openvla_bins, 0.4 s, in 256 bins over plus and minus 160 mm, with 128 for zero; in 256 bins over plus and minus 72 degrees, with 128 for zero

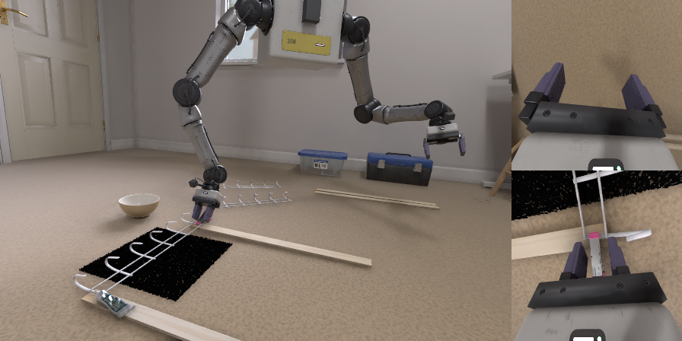R -203 174 1007, -24 89 -38, -94 -11 33, 36. L 690 -64 986, -9 93 -34, -87 9 48, 94. Base. Camera 412, 5 -98 -20

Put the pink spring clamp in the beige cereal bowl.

127 133 127 128 128 128 81 128 128 128 128 128 128 255 128 128 128
